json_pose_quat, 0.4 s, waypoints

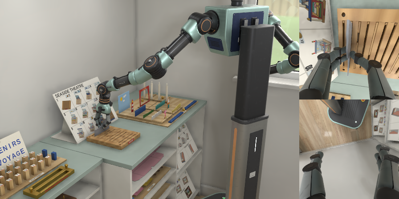R 94 -254 70, 0 0 -100, 94 34 0, 126, tips 0 -75 146, 12 74 147, -12 74 147. L 372 667 62, 11 7 -99, -88 -46 -12, 1, tips 0 9 145, 12 -9 147, -12 -9 147. Base. Camera -1395 1495 882, 79 -52 -32, -54 -84 0
{"right": {"position": [0.094, -0.254, 0.070], "rotation": [0.000, 0.574, 0.819, 0.000], "gripper": 0.126, "thumb": [0.000, -0.075, 0.146], "index": [0.012, 0.074, 0.147], "middle": [-0.012, 0.074, 0.147]}, "left": {"position": [0.372, 0.667, 0.062], "rotation": [0.056, -0.855, 0.515, -0.029], "gripper": 0.001, "thumb": [0.000, 0.009, 0.145], "index": [0.012, -0.009, 0.147], "middle": [-0.012, -0.009, 0.147]}, "base": [0.000, 0.000, 0.000]}

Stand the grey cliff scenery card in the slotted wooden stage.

{"left": {"gripper": 0.013, "thumb": [0.000, 0.016, 0.145], "index": [0.012, -0.015, 0.147], "middle": [-0.012, -0.015, 0.147]}}
